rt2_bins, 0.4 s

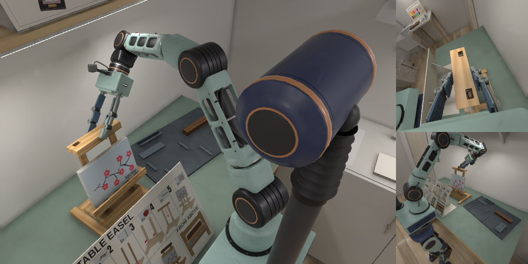R 550 61 351, -15 72 -68, 98 1 -21, 49. Base. Camera -108 512 1003, 41 -63 -66, -82 -57 4

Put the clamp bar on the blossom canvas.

0 126 128 121 128 130 128 182 128 128 128
